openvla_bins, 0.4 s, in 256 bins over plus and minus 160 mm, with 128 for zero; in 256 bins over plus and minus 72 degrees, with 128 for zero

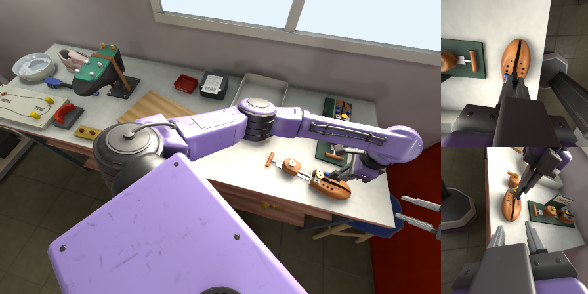R 546 180 547, -61 -23 76, 25 -96 -8, 45. L 413 93 613, 0 48 88, -46 78 -43, 13. Base. Head 48 61. Camera 702, 0 -48 -88

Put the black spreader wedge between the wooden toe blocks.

128 128 128 128 128 128 123 128 136 141 128 128 128 1 128 128 128 128 128
